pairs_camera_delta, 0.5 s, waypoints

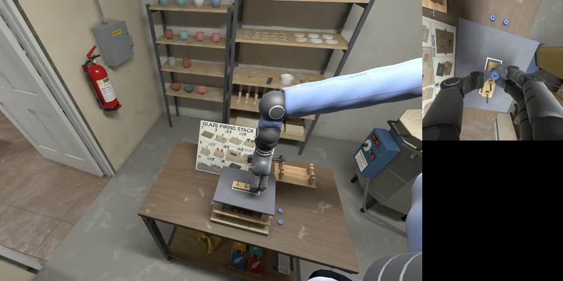R 184 175 783, 0 76 65, -8 65 -76, 8, tips 0 -15 175, 15 15 177, -15 16 177. Base. Camera 905, 0 -73 -68

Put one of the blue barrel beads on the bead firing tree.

position x=+1 y=+6 z=+5 rotation rx=+0.1 ry=+0.0 rz=+0.1 grip=-8 thumb thumb_x=+0 thumb_y=+5 thumb_z=-2 index index_x=+0 index_y=-4 index_z=-2 middle middle_x=+0 middle_y=-4 middle_z=-2 | base forward=+0 left=+0 turn_left=+0.0
